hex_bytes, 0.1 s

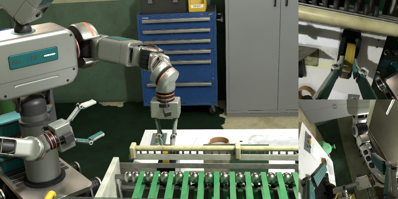R -237 612 1527, 80 -14 59, -11 -99 -9, 122. L 16 703 1443, -2 100 1, -98 -2 19, 23. Camera 837, -2 34 94, 100 7 0

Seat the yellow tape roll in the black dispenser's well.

8008008008008008002658037FF82A800800800E4D
